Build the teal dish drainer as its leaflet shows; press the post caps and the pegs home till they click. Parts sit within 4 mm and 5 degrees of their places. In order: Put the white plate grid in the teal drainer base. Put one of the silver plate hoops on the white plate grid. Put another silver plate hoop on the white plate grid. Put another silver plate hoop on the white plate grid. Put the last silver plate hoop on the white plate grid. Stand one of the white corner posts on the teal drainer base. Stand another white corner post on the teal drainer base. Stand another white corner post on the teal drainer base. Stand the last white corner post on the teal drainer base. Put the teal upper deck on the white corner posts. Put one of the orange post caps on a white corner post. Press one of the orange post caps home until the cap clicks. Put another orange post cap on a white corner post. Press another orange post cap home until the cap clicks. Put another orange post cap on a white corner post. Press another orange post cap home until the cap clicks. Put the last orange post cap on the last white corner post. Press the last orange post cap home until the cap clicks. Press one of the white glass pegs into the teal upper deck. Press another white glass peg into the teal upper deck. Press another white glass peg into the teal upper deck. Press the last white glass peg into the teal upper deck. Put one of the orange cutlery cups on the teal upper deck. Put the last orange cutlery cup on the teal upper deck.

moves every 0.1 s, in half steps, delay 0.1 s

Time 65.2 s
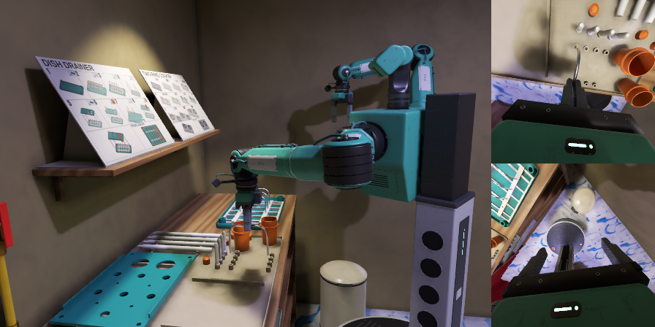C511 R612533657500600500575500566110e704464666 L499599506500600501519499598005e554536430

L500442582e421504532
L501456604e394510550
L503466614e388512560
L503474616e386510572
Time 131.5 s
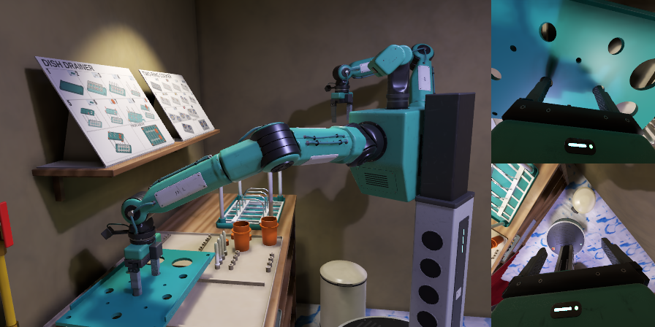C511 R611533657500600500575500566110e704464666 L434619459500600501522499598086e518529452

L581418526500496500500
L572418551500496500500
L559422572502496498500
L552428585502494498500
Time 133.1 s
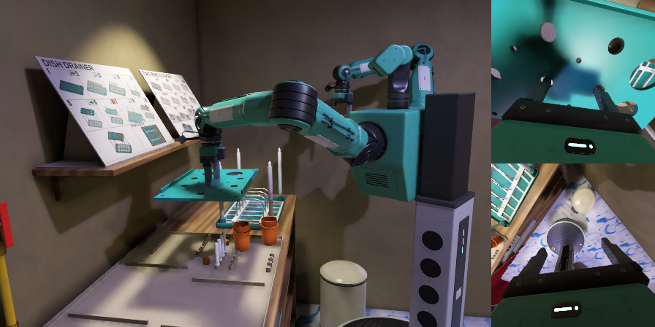C511 R611533657500600500575500566110e704463666 L474568526500600500517500599086e529506450

L530462596502504500500e431548543
L526470580e442532544
L525474572502502500500e465474550
L529472584e484410564
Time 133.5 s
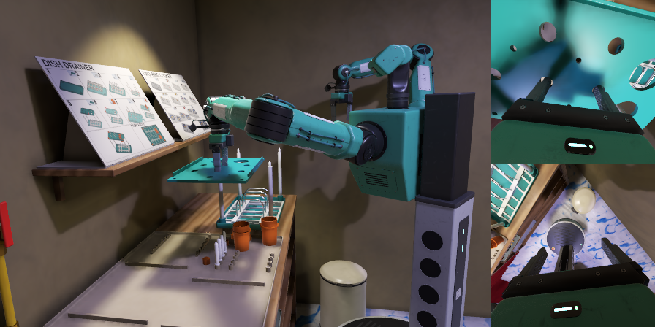C511 R611533658500600500575500566110e704463666 L479561545500600500519500598086e515514458

L532468600e484396583
L535470611500504502500e481406598
L533474614
L534478616502502500500
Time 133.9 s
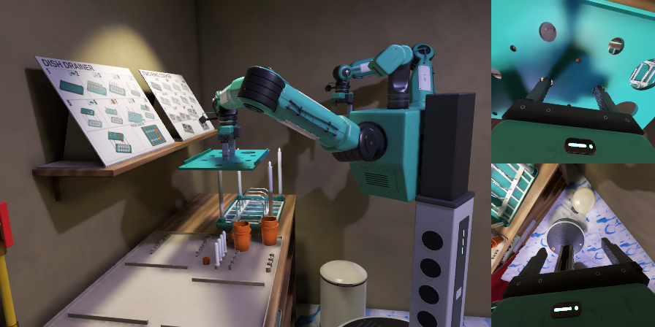C511 R612533658500600500575500566110e704463666 L486556566500600499521501598086e512496474

L534480616
L536482615
L536482615502502502500
L536486615e484482611
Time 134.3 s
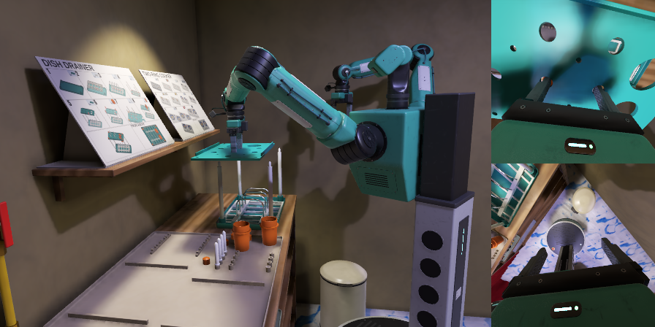C511 R611533658500600500575500566110e704463666 L493553590500600500521500598086e510481498

L534488616e469514606
L532494616e464532605
L532496616e467540607
L533500614502498500500e478536611
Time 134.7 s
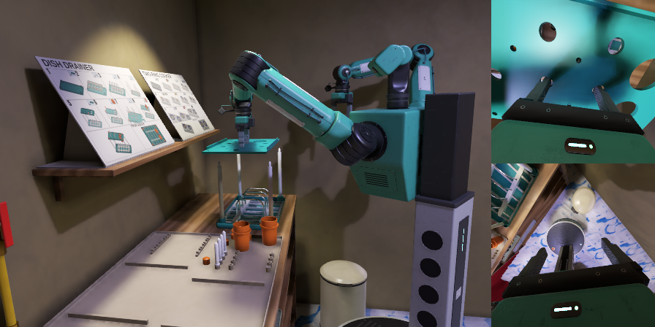C511 R611533658500600500575500566110e704463666 L500552614500600499521501598086e505481520

L532504610e494524609
L526518589e490536592
L519532565e477562566
L509536533e475558538
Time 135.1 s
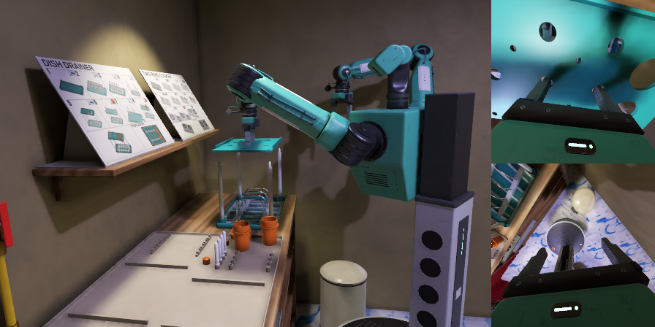C511 R612533658500600500575500566110e704463666 L506555634500600500520500598086e502488540

L502528510e487532517
L502514500
L504506497
hold
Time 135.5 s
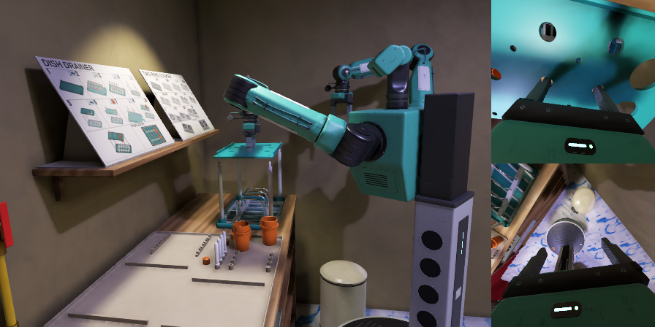C511 R612533658500600500575500566110e704463666 L506561637500600500520500598086e499496545

hold
hold
hold
hold
L502496498
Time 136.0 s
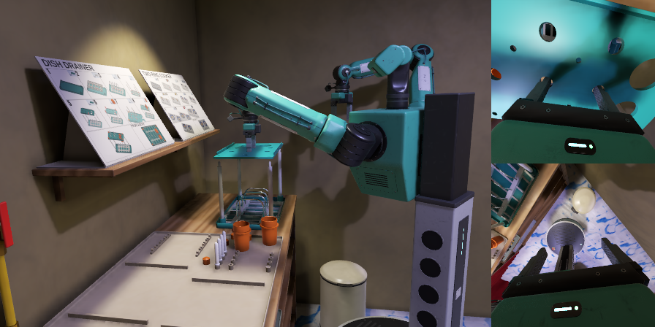C511 R612533658500600500575500566110e704463666 L506561637500600500520500598086e499496545

hold
L499498496
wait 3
L504496497
L505498497
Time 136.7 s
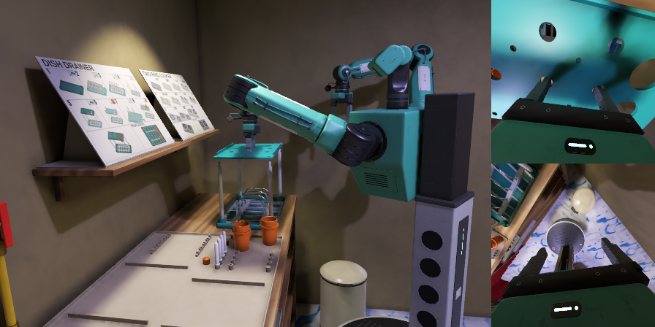C511 R612533658500600500575500566110e704463666 L506561637500600500520500598086e499496545

L505502495
L503504495
L502508498
L502508500
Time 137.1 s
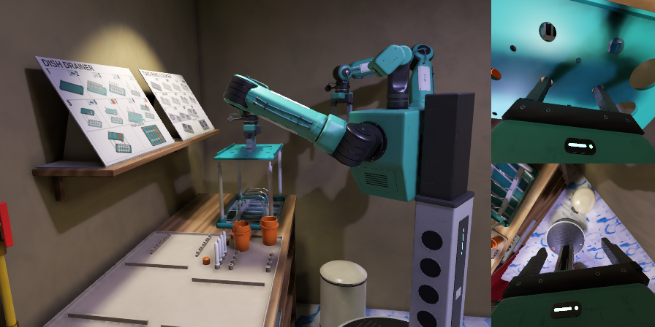C511 R612533658500600500575500566110e704463666 L506562637500600500520500598086e499496544

L502508498
L502508498
L502508498
L502508498
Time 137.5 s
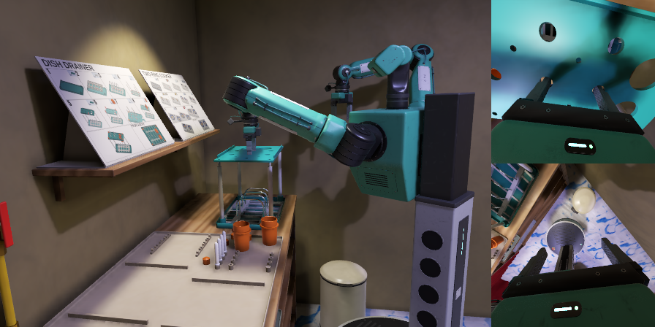C511 R612533658500600500575500566110e704463666 L506565637500600500520500598086e498497544

L502508498
L502508498
L502508500
L502508500
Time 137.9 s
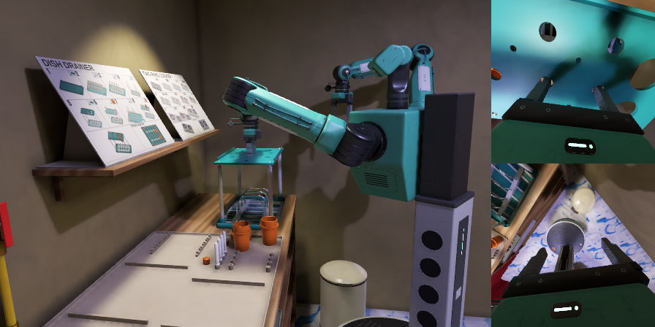C511 R612533658500600500575500566110e704463666 L506567637500600500520500598085e498498545

L502508498
L502508498
L502504498
hold
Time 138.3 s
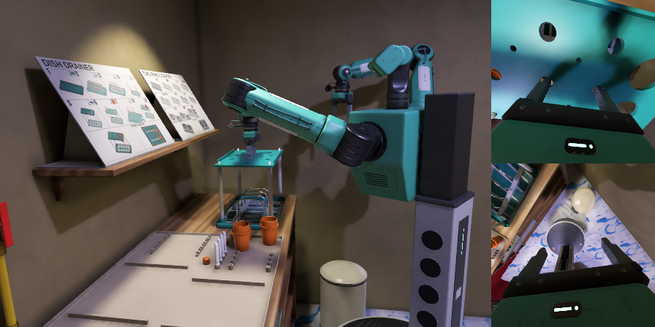C511 R612533658500600500575500566110e704463666 L506570637500600500520500598086e497499545

hold
L502500498500500500510
L502500498500500500505
L502498500
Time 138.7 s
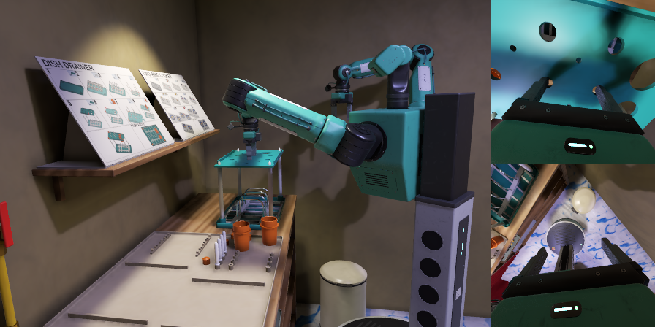C511 R612533658500600500575500566110e704463666 L506570637501600500520500598095e497499545

L502500500
hold
hold
hold
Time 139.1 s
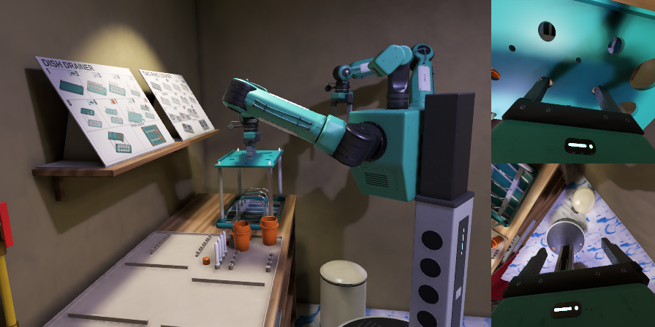C511 R612533658500600500575500566110e704463666 L506570637500600500520500598091e497499545

R502496498 L502494498
R502486498e495486503 L502486498e496494503
R502470498e495470503 L502470498e496478503
R502456498e496458503 L502456498e499462504
R502446498e496456501 L502444498e503454504
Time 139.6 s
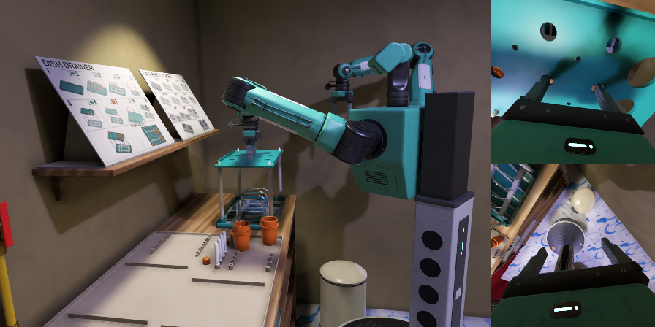C511 R612530658500600500575500566110e704461666 L506567637501600500520500598091e497497545

R502446498e496456501 L502446498e503454504
R502452498e496458503 L502450500e501458504
R502458500e496458503 L502458500e499460504
R502456500e496458503 L500456500e499460504
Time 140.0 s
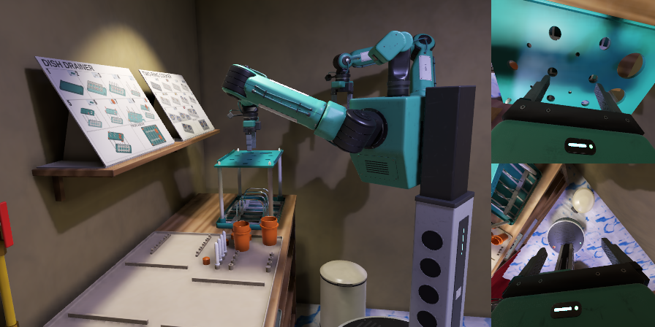C511 R612520658500600500575500566110e704451666 L507556637500600500520500598091e497487545

R502454498e496456503 L502456498e501458504
R502456498e495456503 L502456498e501458504
R502466498e493456504 L502464498e499462504
R502480498e493470504 L502480498e497476505
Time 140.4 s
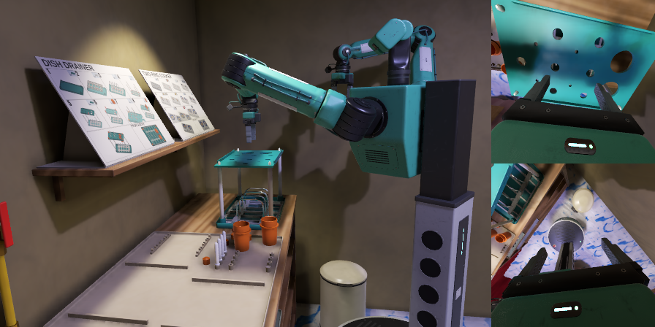C511 R612511658500600500575500566110e704442666 L506547637500600500520500598091e497478545

Le499492504
hold
hold
hold
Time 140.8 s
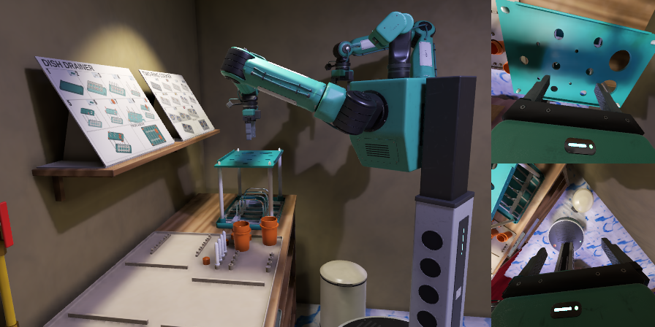C511 R612509658500600500575500566110e704438666 L506545637501600500520500598091e497474545

L501496494
L497502474500502502500
L492510449500504502493
L486516419500508500500
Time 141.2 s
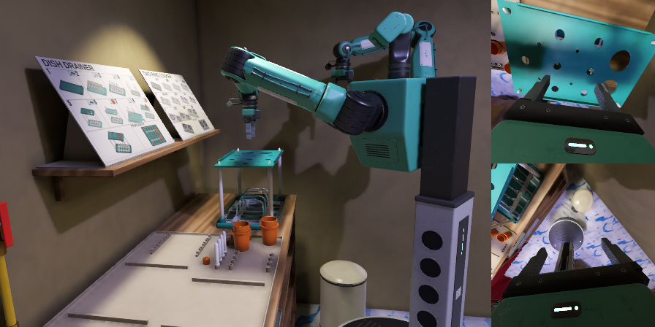C511 R612508658500600500575500566110e704438666 L506545635500600500521500598091e497474543

L481522398500512498479
L477524388500512500500e490510398
L479526386500512500487e497508396
L479524388500514500500e506502399
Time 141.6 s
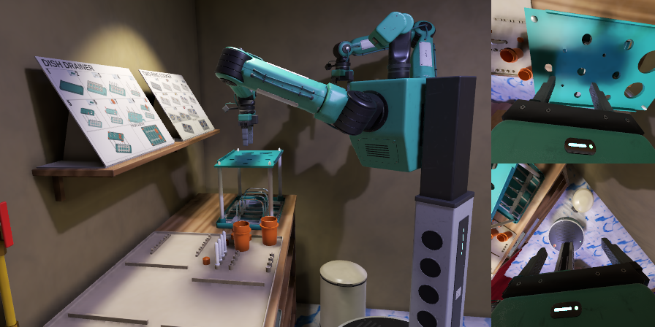C511 R612508658500600500575500566110e704438666 L502550616500600500528500596070e494476525

L479526388498514500486e508514398
L479530388498512500500e507534394
L480534390498512500495e507556393
L480542392498514500500
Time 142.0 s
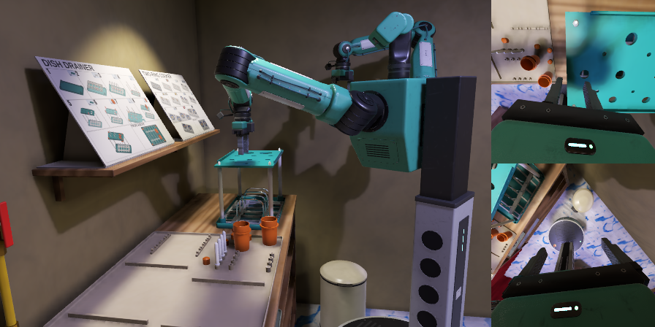C511 R612508658500600500575500566110e704439666 L497556593500600501537499593042e495480502

L481550396498514500500
L483562406500514500500
L486572413500514500500
L488580419498514502500
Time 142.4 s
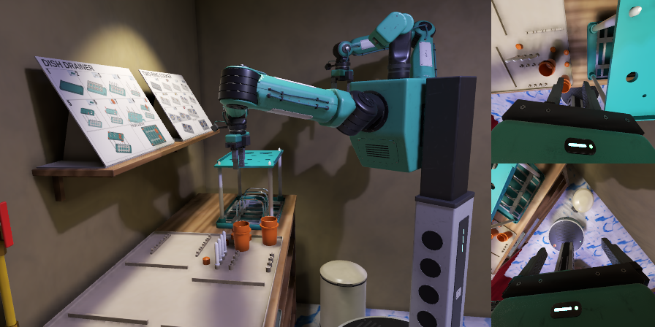C511 R611508657500600500575500566110e704439666 L492567571500600501546499589037e499496479

L487584425498514502500
L489578435498514500500
L491566445498510500500
L494546460500508502500
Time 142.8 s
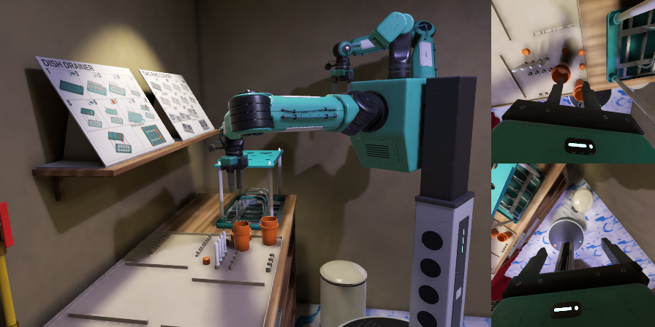C511 R611508657500600500575500566110e704439666 L489585556500600501555499583037e505512465

L499526476
L502512489
L501504496498500500500
hold
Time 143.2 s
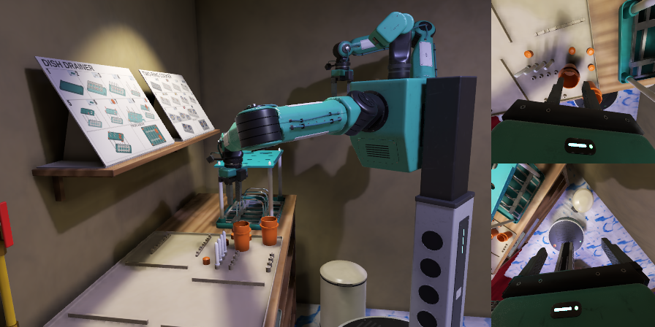C511 R611508657500600500575500566110e704439666 L488592550499600501558499581037e509519460

hold
hold
hold
hold
hold
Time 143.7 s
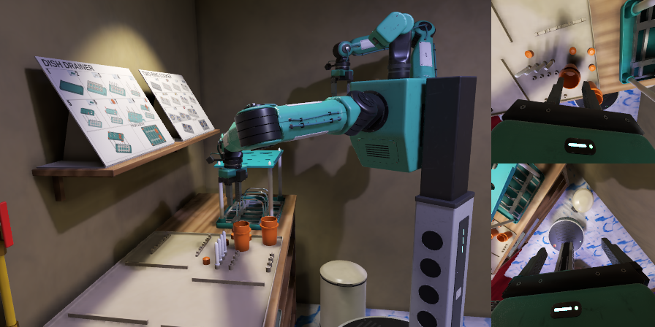C511 R611508657500600500575500566110e704438666 L488592550499600500558500581037e509518461

L504496501
hold
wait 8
L502498502
hold
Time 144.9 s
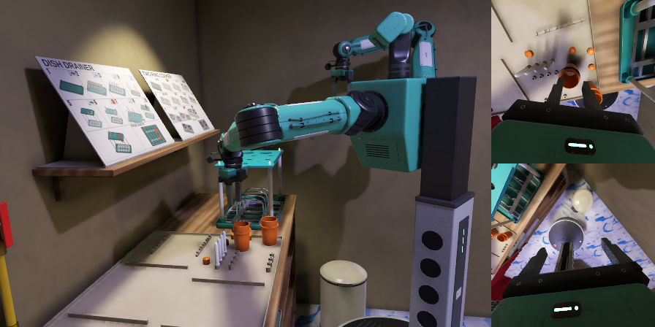C511 R611508657500600500575500566110e704438666 L488592550499600500558500581037e509518461

hold
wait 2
L504498501
L504498501500502500500
hold
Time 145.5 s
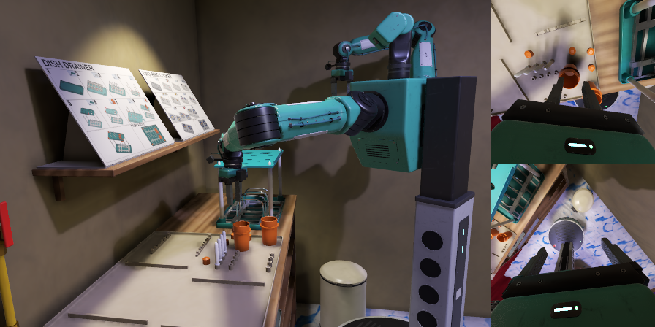C511 R611508657500600500575500566110e704438666 L488592550499600500558500581037e508518461

hold
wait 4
L504496501
hold
hold
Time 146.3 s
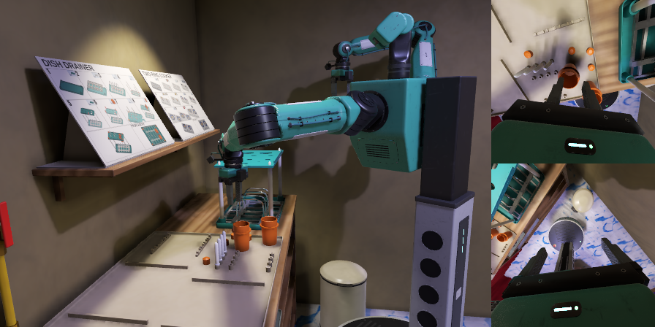C511 R611508657500600500575500566110e704438666 L488592551499600500559500581037e508517461

L502498500
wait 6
L502496500
hold
hold
hold
hold
L502498498
hold
hold
hold
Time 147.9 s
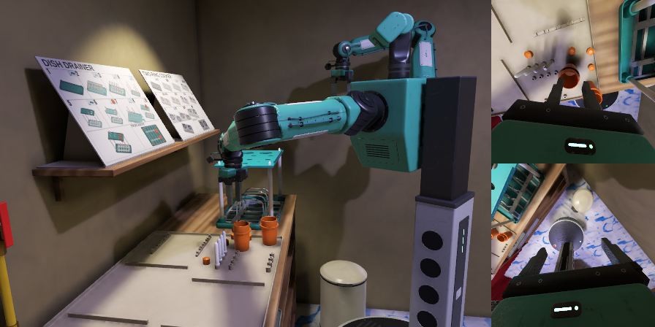C511 R611508657500600500575500566110e704438666 L488592550499600500559500581037e508518461

hold
hold
hold
L504498497
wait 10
L504498497500498500500
hold
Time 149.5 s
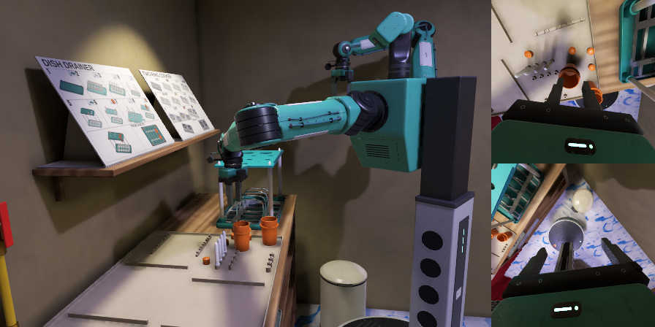C511 R611508657500600500575500566110e704438666 L488592550499600500559500581037e508518461

hold
hold
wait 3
L493516504503496504500
L483538507506492507500
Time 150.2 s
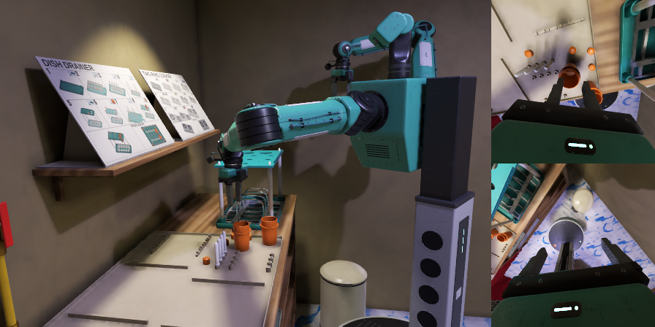C511 R611508657500600500575500566110e704438666 L488592550499600500558500581037e509518461

L474562511506488511500
L468574515509484514500
L468572515509484514500e464452554
L472562512509486513500e464454562
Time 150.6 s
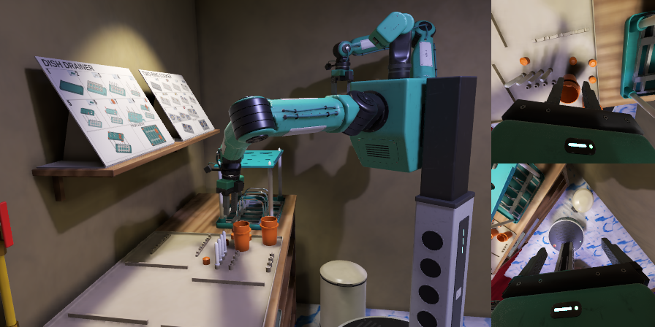C511 R611508657500600500575500566110e704438666 L483604552492600505551500586037e504513466

L481542508506490511500e472464553
L491524504504494507500e482478534
L496510503
L500504500
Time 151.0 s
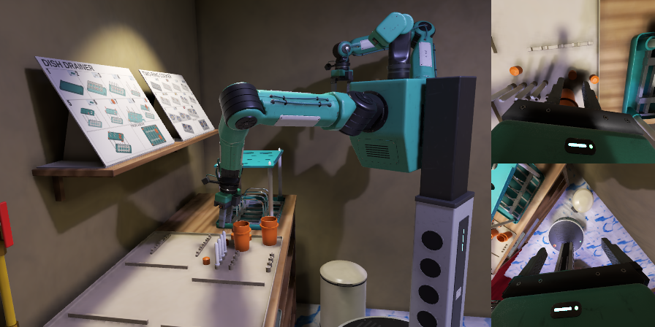C511 R611508658500600500575500566110e704439666 L478615554485599508544500590037e499505476

hold
hold
L502496500
hold
L502498500
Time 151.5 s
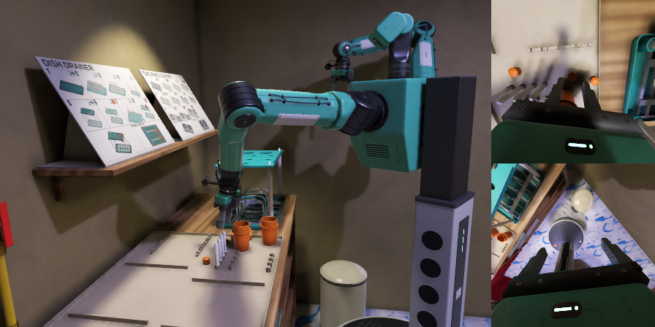C511 R611508657500600500575500566110e704438666 L477615555484598508544500590037e498505477

L502510500497500495500
L504524499496502489500e477476556
L504538501493502487500e470470575
L502546500493502487500e471484577
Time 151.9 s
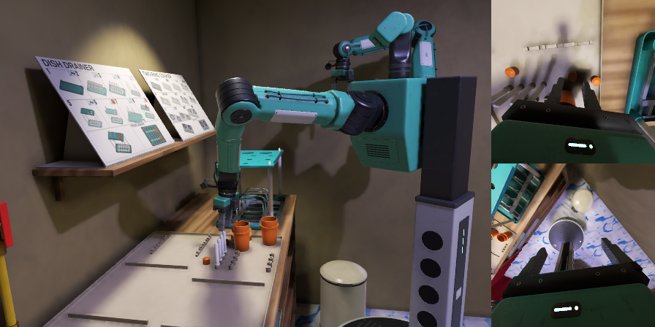C511 R611508657500600500575500566110e704438666 L477619554490599506544499590037e496502482

L502550500496502491500e474494575
L504546499e479498568
L504536499e485504548
L504524499500500500500e490506533
